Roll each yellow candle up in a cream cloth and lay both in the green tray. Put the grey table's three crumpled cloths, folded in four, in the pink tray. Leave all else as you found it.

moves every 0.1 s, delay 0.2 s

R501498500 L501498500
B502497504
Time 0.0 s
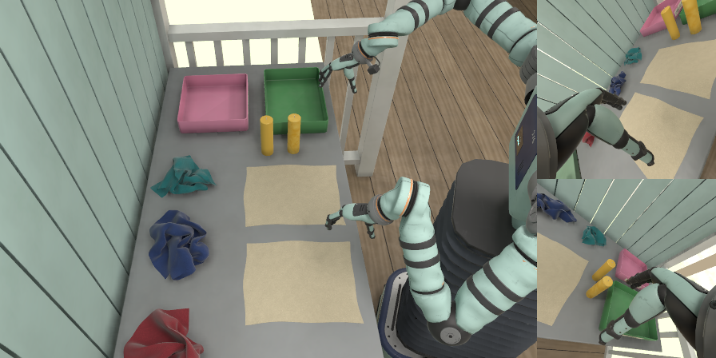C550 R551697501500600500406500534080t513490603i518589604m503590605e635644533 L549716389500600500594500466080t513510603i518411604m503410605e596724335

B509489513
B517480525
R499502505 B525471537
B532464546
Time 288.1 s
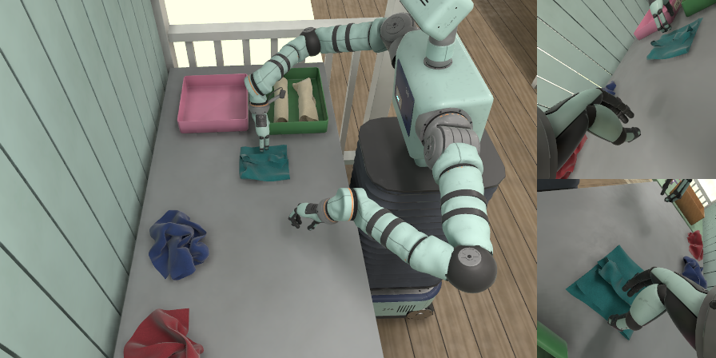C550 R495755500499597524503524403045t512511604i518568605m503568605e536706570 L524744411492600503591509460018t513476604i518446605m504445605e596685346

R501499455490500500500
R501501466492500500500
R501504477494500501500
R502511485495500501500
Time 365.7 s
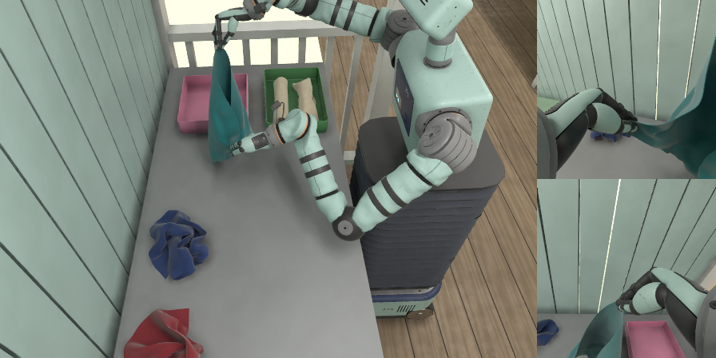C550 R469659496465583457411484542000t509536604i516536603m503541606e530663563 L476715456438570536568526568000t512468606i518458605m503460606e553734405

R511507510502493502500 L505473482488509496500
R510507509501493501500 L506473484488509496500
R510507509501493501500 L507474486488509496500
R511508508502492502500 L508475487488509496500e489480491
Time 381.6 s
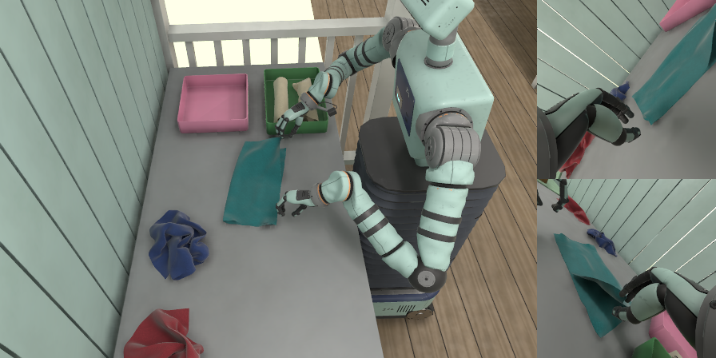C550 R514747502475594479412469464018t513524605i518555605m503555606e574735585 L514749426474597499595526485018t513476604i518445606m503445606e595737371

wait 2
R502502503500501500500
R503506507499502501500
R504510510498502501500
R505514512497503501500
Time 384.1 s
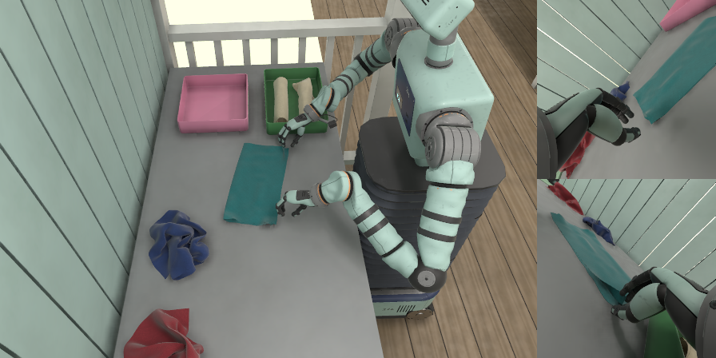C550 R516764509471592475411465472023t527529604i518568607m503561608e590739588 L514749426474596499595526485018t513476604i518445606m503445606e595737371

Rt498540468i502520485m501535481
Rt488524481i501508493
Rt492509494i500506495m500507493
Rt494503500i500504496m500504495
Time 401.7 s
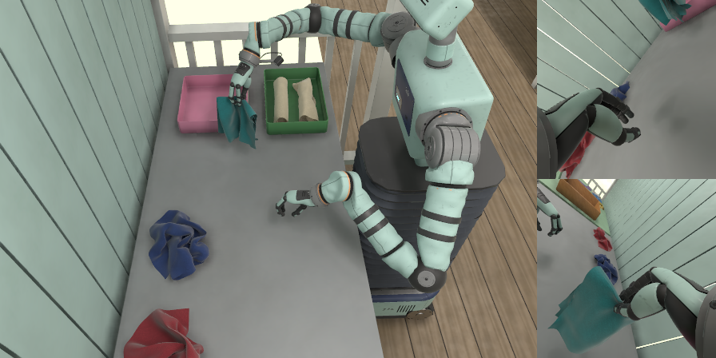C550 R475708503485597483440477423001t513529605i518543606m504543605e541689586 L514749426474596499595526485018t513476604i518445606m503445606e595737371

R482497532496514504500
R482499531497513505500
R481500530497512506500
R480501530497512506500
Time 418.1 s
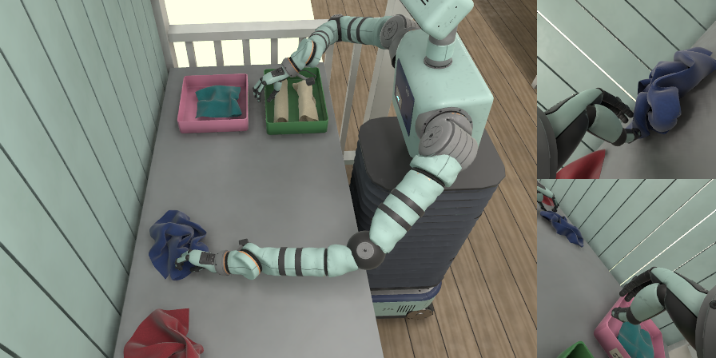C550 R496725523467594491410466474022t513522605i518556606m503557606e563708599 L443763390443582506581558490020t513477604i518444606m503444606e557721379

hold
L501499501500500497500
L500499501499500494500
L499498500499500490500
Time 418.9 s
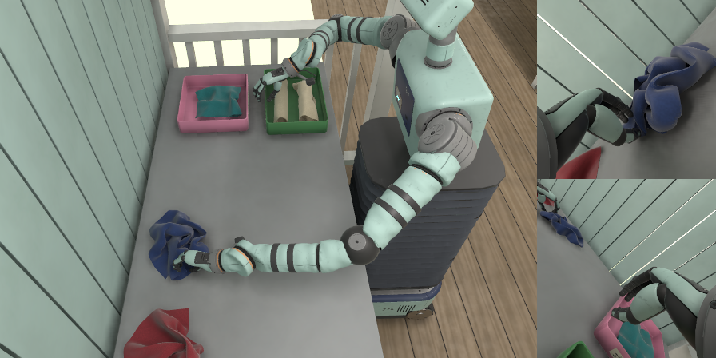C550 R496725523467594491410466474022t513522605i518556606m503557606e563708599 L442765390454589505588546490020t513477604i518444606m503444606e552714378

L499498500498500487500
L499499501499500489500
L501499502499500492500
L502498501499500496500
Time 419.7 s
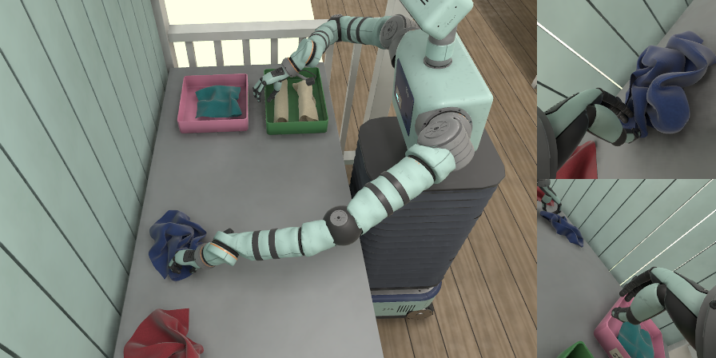C550 R496725523467594491410466474022t513522605i518556606m503557606e563708599 L442765390481598502597519488020t513477604i518444606m503444606e543705385

hold
Li500506499m500506499
L502498500t500496500i500507499m500506499
Lt500496500m500505500
Lt500496500i500504500m500505500
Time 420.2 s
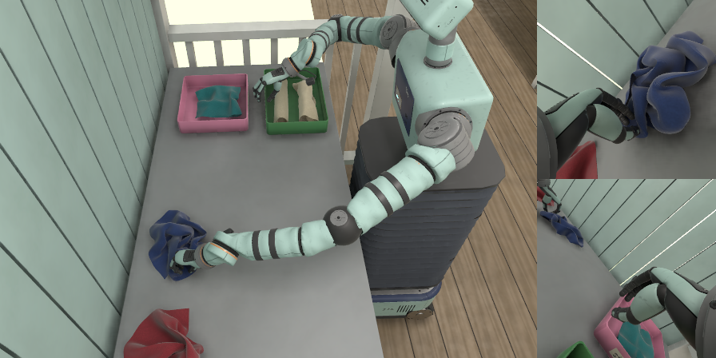C550 R496725523467594491410466474022t513522605i518556606m503557606e563708599 L442765390481598502597519488009t513473604i518451605m503451605e543705385

Lt500496500i500504500m500505500
Lt500496500i500504500m500505500
Lt500496500i500504500m500505500
Lt500495500i500505499m500505500
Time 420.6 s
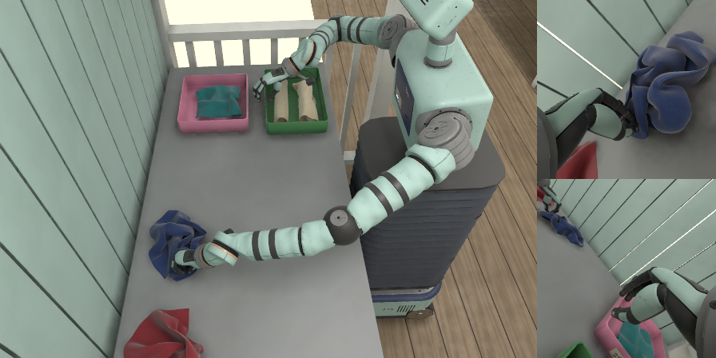C550 R496725523467594491410466474022t513522605i518556606m503557606e563708599 L442766390481598502597519488000t513469604i518455605m503456605e543705385

Lt500495500
Lt500494500
Lt500493499
Lt501491497i499506498m501503498
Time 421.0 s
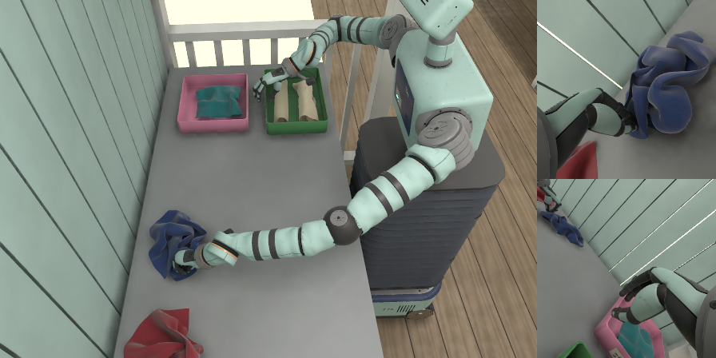C550 R496725523467594491410466474022t513522605i518556606m503557606e563708599 L442766390481598502597519488000t513466606i519459605m503461606e543705385

Lt501486495i498509496m501504497
Lt501485494i498510495m501505497
Lt501485495i498510496
L503498500
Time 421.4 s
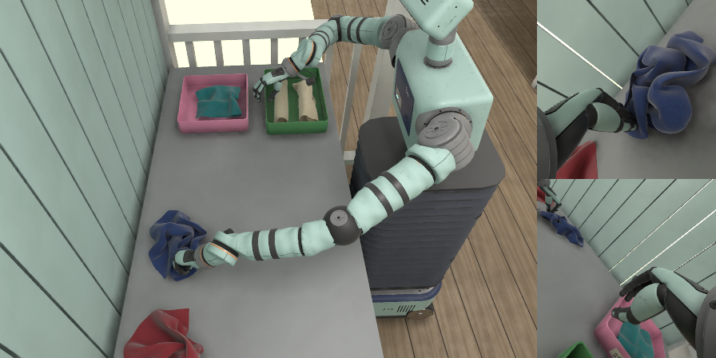C550 R496725523467594491410466474022t513522605i518556606m503557606e563708599 L442766390481598502597519488000t512464605i519459605m504462606e543705385

hold
L503498500
L503499500t502486495
L503499500
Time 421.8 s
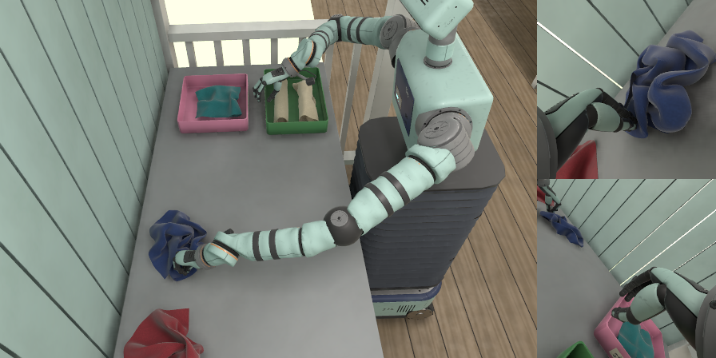C550 R496725523467594491410466474022t513522605i518556606m503557606e563708599 L442766390481598502597519488000t512463605i519460605m504461606e543705384

L503498500
hold
hold
hold
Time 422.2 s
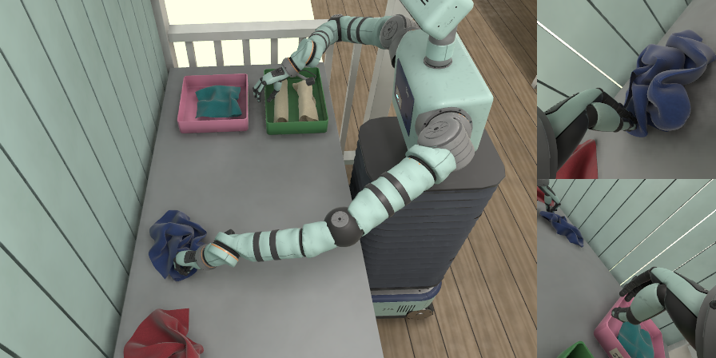C550 R496725523467594491410466474022t513522605i518556606m503557606e563708599 L442766389481598502597519488000t512463605i519459605m504461606e543705384

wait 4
L502496501
L502494501
L502493500
L502491500
L502490501
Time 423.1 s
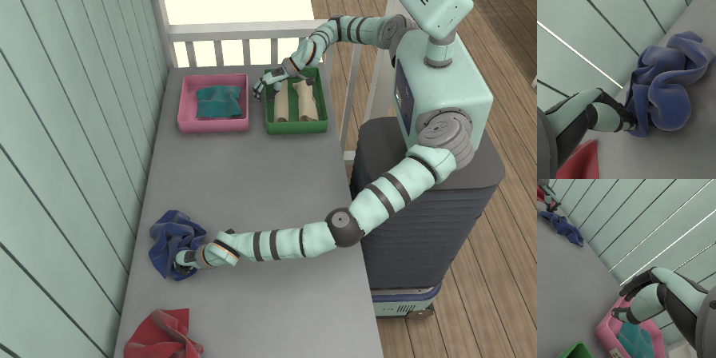C550 R496725523467594491410466474022t513522605i518556606m503557606e563708599 L442765389481598502597519488000t512463605i519459605m504461606e544704383

L502490501
L502492501
L501494500t501500499i499499500m499497499
hold
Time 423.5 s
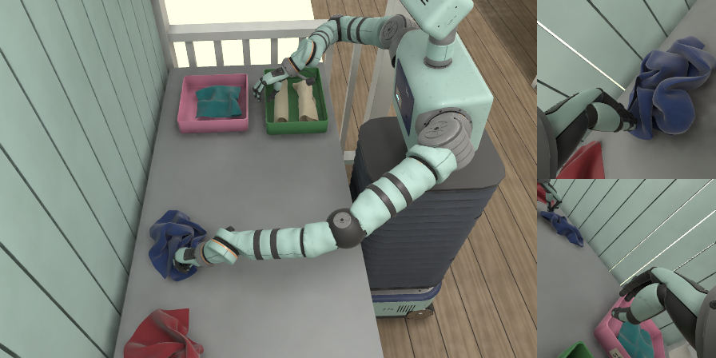C550 R496725523467594491410466474022t513522605i518556606m503557606e563708599 L443762389481598502597519488000t512463605i519459605m504461606e544703381

L502497501t500499499i500499500m499497500
hold
Lt501496499i501500500m501500500
Li500499500m501501500
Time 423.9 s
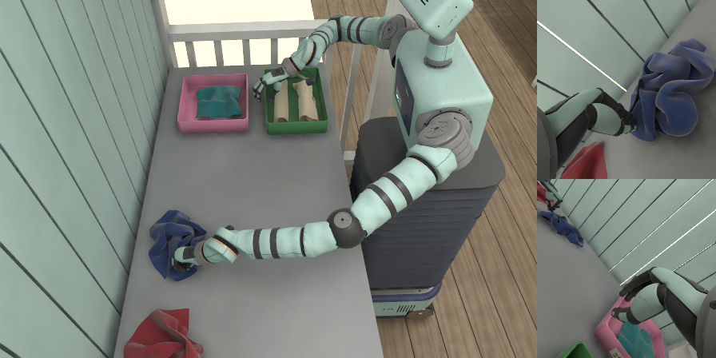C550 R496725523467594491410466474022t513522605i518556606m503557606e563708599 L442761389481598502597519488000t511466605i518459605m503458605e544702381

Lt501497499
hold
hold
Lt501496499
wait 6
Lt501497499
hold
hold
hold
hold
Li501499500
hold
hold
L503497501500500499500t500497499i501498501
L505496502500500498500t500500499i501496501m500498500
L506495504499501496500t500507500i500490502m499491501
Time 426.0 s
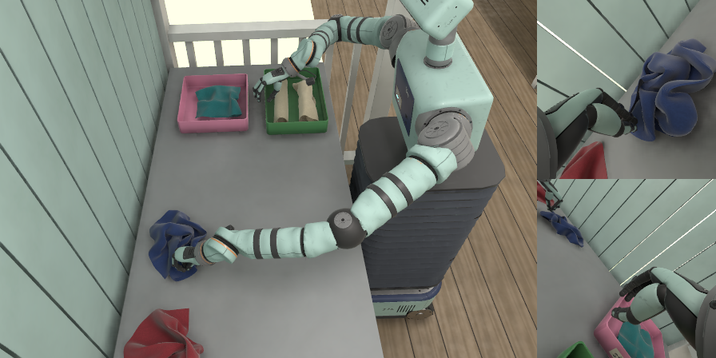C550 R496725523467594491410466474022t513522605i518556606m503557606e563708599 L443761389481598502598519488000t511466605i519460605m504459605e544702381

L507495505499502495500t500513500i501485502m499484502
L507496504500502495500t501513500i500483501m500487500
L506497503500502496500m500492499
L506498503499501497500t501504500i499492499
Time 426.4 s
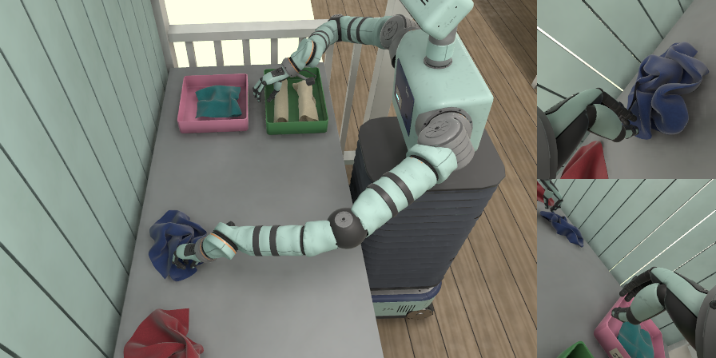C550 R496725523467594491410466474022t513522605i518556606m503557606e563708599 L445760391488599502598512486017t512476605i519448608m503445607e544700380

L506498502t500501500i499498499
L505499502t500499500i499501499
L505501501
L504501501
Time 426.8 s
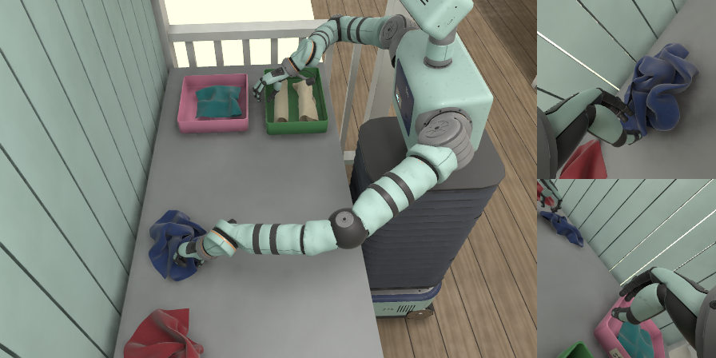C550 R496725523467594491410466474022t513522605i518556606m503557606e563708599 L447760392491600501598509485025t512480605i518442606m503442605e545700379

L503501501
hold
hold
hold
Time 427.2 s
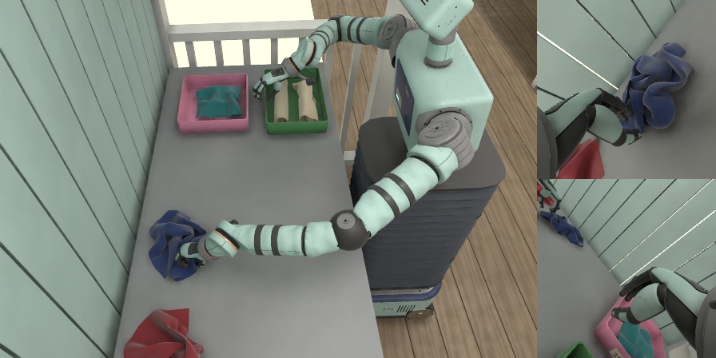C550 R496725523467594491410466474022t513522605i518556606m503557606e563708599 L448761392491600501598509485023t512479605i518443606m503442605e545700379

L502499500
L502501500
L502503501
L501504501
L501504500
L502503500
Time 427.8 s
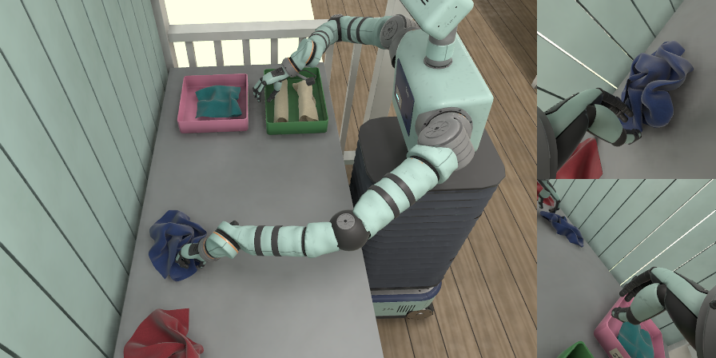C550 R496725523467594491410466474022t513522605i518556606m503557606e563708599 L448762392491600501598509485023t512479605i518443606m503442605e545701379

L502503500500500500500
L502504500
L502503501
L502501501
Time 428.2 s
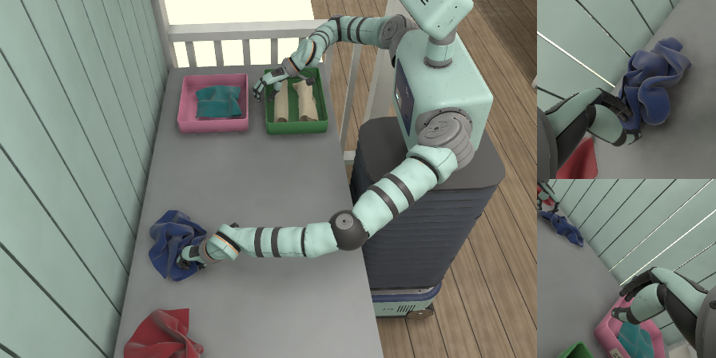C550 R496725523467594491410466474022t513522605i518556606m503557606e563708599 L448765392491600501598509485023t512479605i518443606m503442605e545703380

L502500500
hold
hold
L501498500500500499500
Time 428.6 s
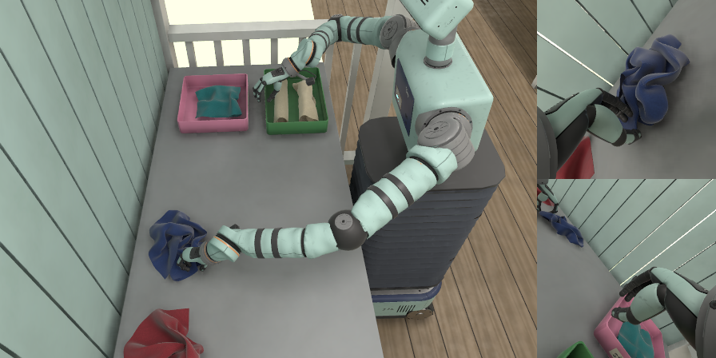C550 R496725523467594491410466474022t513522605i518556606m503557606e563708599 L448766392491600501598509485023t512479605i518443606m503442605e545703381

L501499501500500498500
L501499501500500498500
L501499501499500498500i500500499
L501499501499500497500t501501500
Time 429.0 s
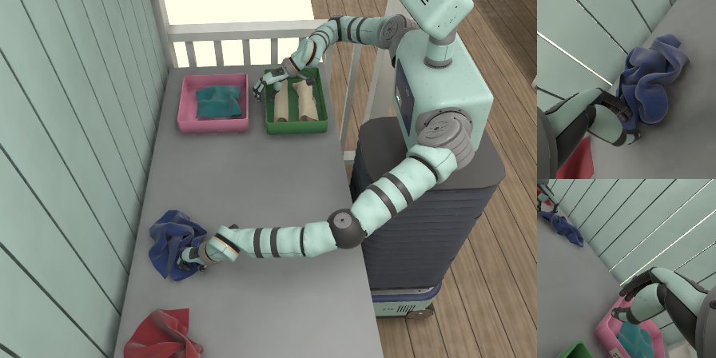C550 R496725523467594491410466474022t513522605i518556606m503557606e563708599 L448766392493600501599507485023t512479604i518443606m503442605e544703382

hold
L502499500
hold
Li500499500
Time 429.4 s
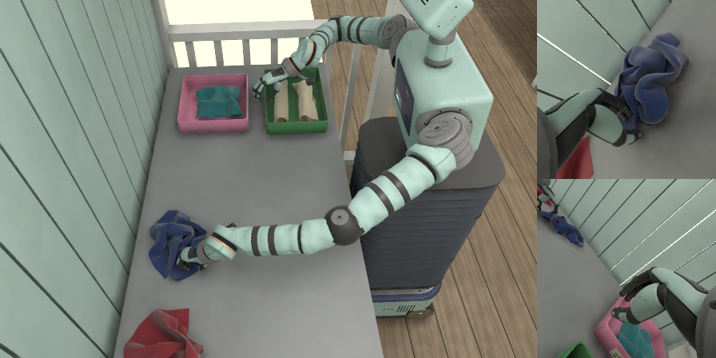C550 R496725523467594491410466474022t513522605i518556606m503557606e563708599 L448766392496600500599504485024t513479604i518443605m503442605e543703383

hold
Lt500497500i500501501m500503500
L501499500t500495500i500503501m500505500
Li500504500m500505500
Lt500496500i500506500m500505500
Lt500496500i500506500m500505500
Lt500496500i500506500m500505500
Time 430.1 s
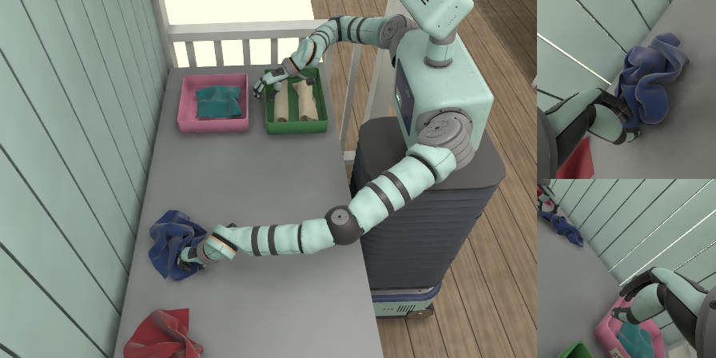C550 R496725523467594491410466474022t513522605i518556606m503557606e563708599 L448766392496600500599504485017t513475604i518444606m503447605e543703384

Lt500496500i500506500m500504500
Lt500499500i500502500m500501500
Lt500495498i500505498m500502499
Lt500489496i499508497m500504498
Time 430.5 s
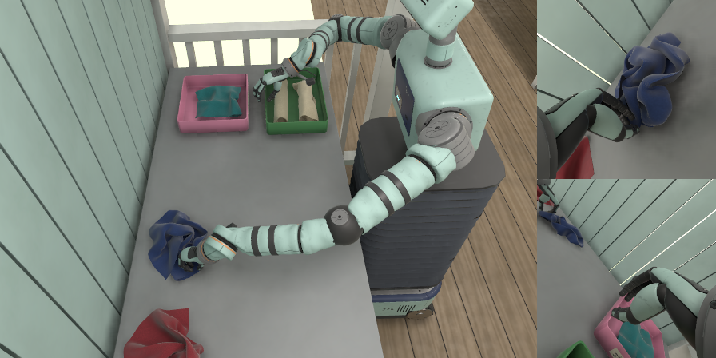C550 R496725523467594491410466474022t513522605i518556606m503557606e563708599 L448766392496600500599504485006t513471605i518451606m503453606e543703384

Lt501487496i499510497m500505498
hold
L501498500
L500499500t500505502i501497501m500497502
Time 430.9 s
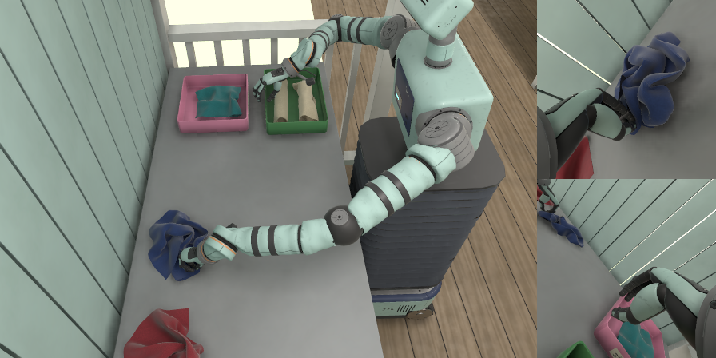C550 R496725523467594491410466474022t513522605i518556606m503557606e563708599 L448767392496600500599504485000t513463602i517456604m503457604e543703384

L500499501i501496501
Lm500497501
L501499501i500496501
Li500496501
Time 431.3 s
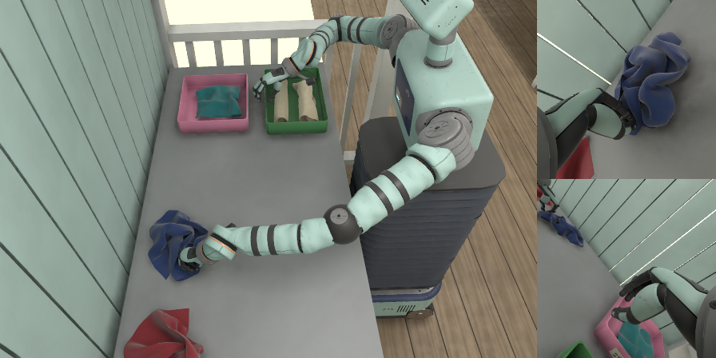C550 R496725523467594491410466474022t513522605i518556606m503557606e563708599 L447766392496600500599504485000t513466604i518455605m503454605e542703384

L502498500t500503501
Li500496501
Lt500503501
hold
hold
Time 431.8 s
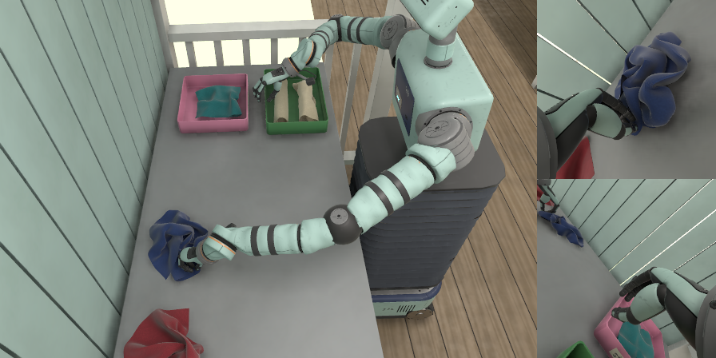C550 R496725523467594491410466474022t513522605i518556606m503557606e563708599 L447766392496600500599504485002t513468605i518452605m503454605e542703384

L501497501500500501500t500503501i500497501m500498500
L502495501500500503500t500509500i500491500m500493500
L503491500501500504500t500512500i500490500m500490500
L503488500501500505500t500507499i500494499
L503487500501500506500
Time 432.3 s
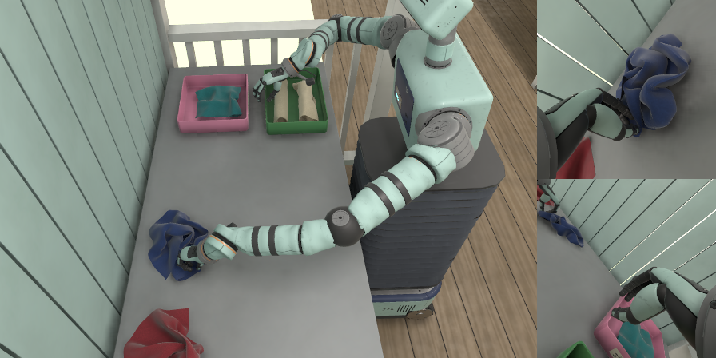C550 R496726523467594491410466474022t513522605i518556606m503557606e563708599 L447765392493600500599507485012t513473605i518447606m503449605e543703383

L503486501501500506500
L503486502501498509500
L503486503502497513500i500501500
L502485505503497515500
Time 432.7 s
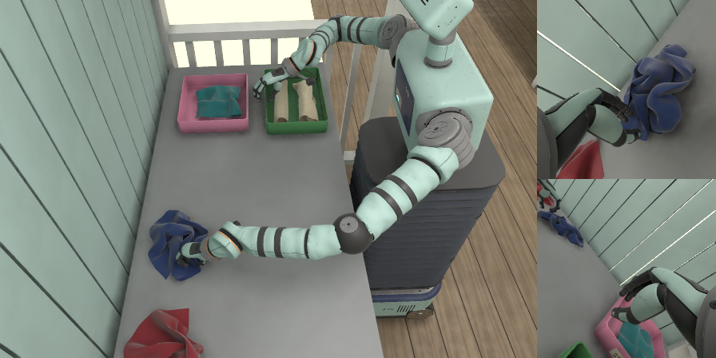C550 R496725523467594491410466474022t513522605i518556606m503557606e563708599 L448759392481598501597519487022t513478604i518443605m503443605e548701375

L502485508502498515500
L501484510502498515500
L500483510502497515500
L500486508501497513500
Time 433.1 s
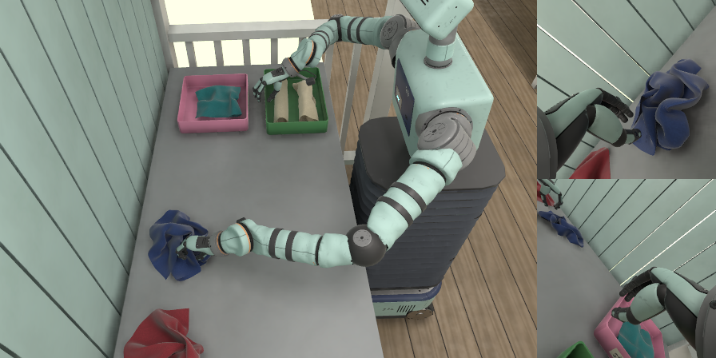C550 R496725523467594491410466474022t513522605i518556606m503557606e563708599 L447753396460592503591540491022t513478604i518444605m503443605e555706370

L500490505501498509500
L500494502501499505500
hold
hold
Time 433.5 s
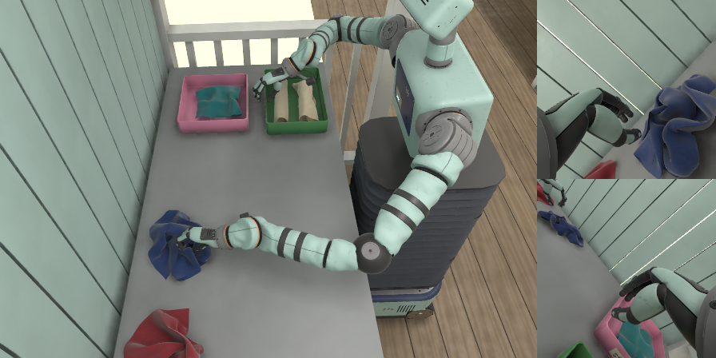C550 R496725523467594491410466474022t513522605i518556606m503557606e563708599 L446748398447585504585553494022t513478604i518444605m503443605e559714372

hold
hold
L500499503500498502500
L499500506500496504500
L497501508499493506500
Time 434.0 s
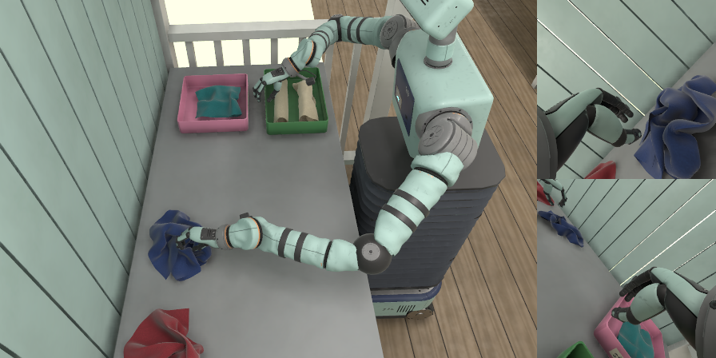C550 R496725523467594491410466474022t513522605i518556606m503557606e563708599 L446748398447585504585553495022t513478604i518444605m503443605e559715372

L495502509499491507500
L495503509499491508500
L495503508499491508500
L496504506500491508500
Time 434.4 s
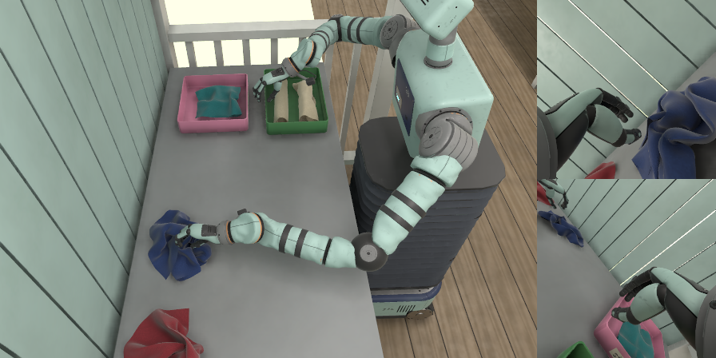C550 R496725523467594491410466474022t513522605i518556606m503557606e563708599 L444749401441581498580559502022t513478604i518444605m503443605e559724380

L496504505499491508500e499518531
L496503504499493506500
L496503503500496504500
L496504502
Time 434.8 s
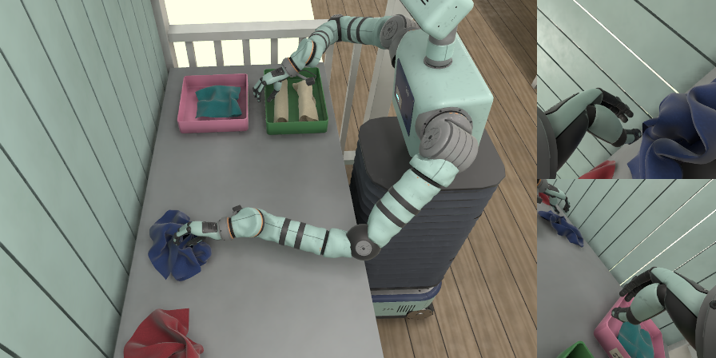C550 R496725523467594491410466474022t513522605i518556606m503557606e563708599 L441751403433573489572568512022t513478604i518444605m503443605e560734393

L496504501
L496503500
L496502500
L496502500
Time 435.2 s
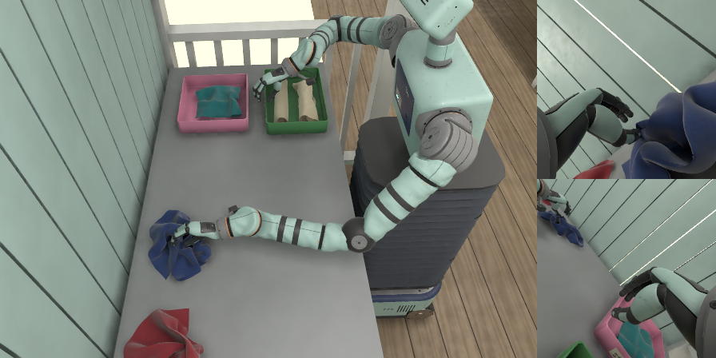C550 R496725523467594491410466474022t513522605i518556606m503557606e563708599 L439754404431571486569571514022t513478604i518444605m503443605e558735399

L496502500
L496501499
L495500499
L495500499
